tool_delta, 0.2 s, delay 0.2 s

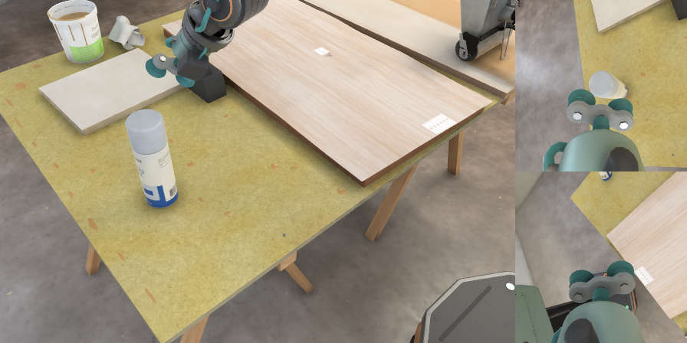R 414 269 802, -55 73 -40, -24 32 92, 40. L -137 372 598, -56 77 30, 83 51 23, 40. Camera 671, -1 70 72, 100 1 0

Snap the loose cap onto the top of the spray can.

done
